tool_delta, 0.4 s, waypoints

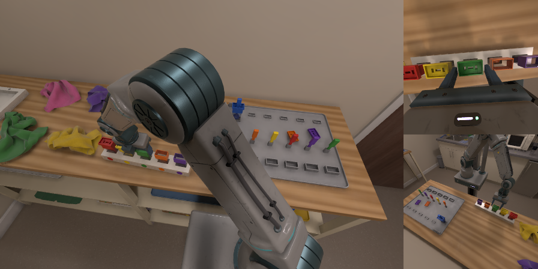R -232 612 396, 4 98 20, 98 0 -21, 64. Base. Camera 1572, 0 79 61, 100 0 0

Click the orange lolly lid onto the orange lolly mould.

R516524477500500499500 B500500500
